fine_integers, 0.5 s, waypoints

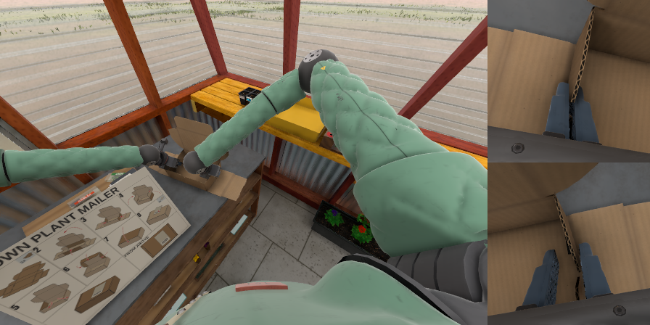R 671 10 847, 43 -29 -86, -56 -83 0, 24. L 794 198 824, 47 -33 -82, -58 -82 0, 3. Base. Head -13 47. Camera 141 -14 1477, 66 -15 -74, -22 -98 0
67094,1031,84701,27558,-8534,7649,2389,79414,19774,82384,26982,-8593,8479,260,0,0,0,-2207,8218

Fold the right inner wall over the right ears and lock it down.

64849,3048,87623,27785,-8597,7087,2389,79392,19816,82044,26958,-8568,8475,0,4,-1,-2,-2207,8215
